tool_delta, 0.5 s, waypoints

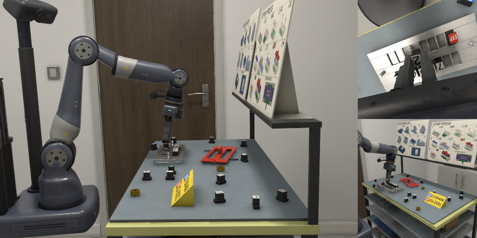R -56 254 1288, -23 97 2, 13 1 99, 14. Base. Camera 342, -1 15 99, 100 4 0

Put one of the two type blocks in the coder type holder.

R502494513500501492494
